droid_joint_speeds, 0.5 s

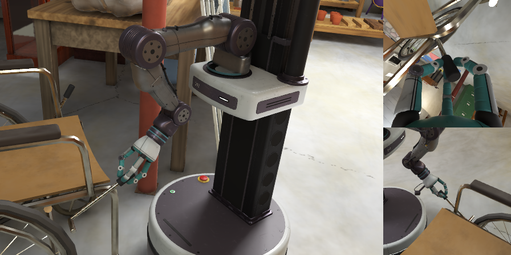R joints -1 84 135 -84 -113, 401 4 542, 71 1 -71, -28 92 -27, 17, tips 0 -14 122, 17 10 122, -11 6 122. Torso joints 447. Camera 857 786 1174, -58 -67 -46, -78 62 9

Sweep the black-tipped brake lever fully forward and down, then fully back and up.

[-0.01, 0.49, -0.23, -0.62, -0.08, 0.80, 0.000, 0.023, -0.019, -0.028, -0.015, -0.032, 0.025, -0.015, -0.033, 0.000]
